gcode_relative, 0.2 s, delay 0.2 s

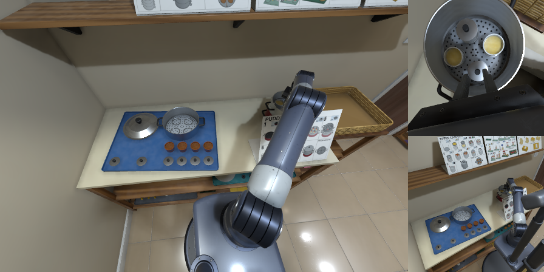R 645 -435 955, 21 -20 -96, -69 -72 0, 32. Base. Head -6 54. Camera 14 144 1593, 58 -6 -81, -10 -99 0

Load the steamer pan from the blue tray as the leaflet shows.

G91 G1 X-6.6 Y41.6 Z6.2 A0.0 B0.0 C3.9 S34.3
